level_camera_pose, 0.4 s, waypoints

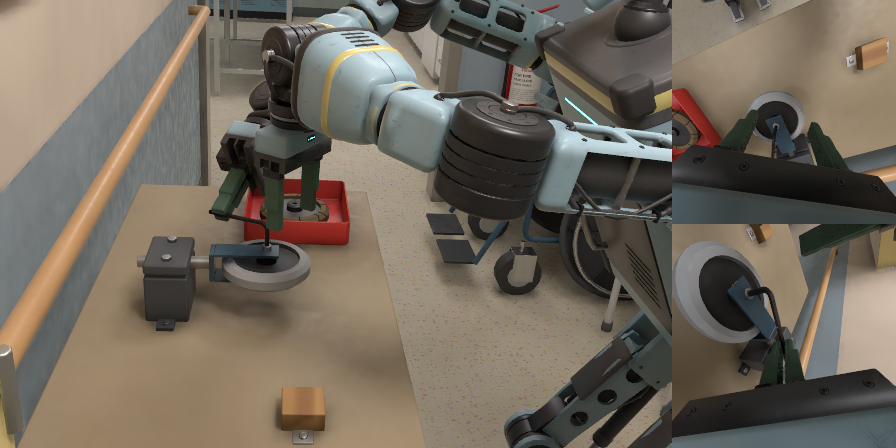R -135 443 966, -30 50 -81, -19 -87 -46, 5. L -35 411 903, 0 100 0, -50 -1 -86, 70. Base. Camera 580, 2 43 90, 100 -6 0
R466611492470550419481413454005 L491603476500600500450499414070 B500500500

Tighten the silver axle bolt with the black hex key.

R466611491474550417484413453000
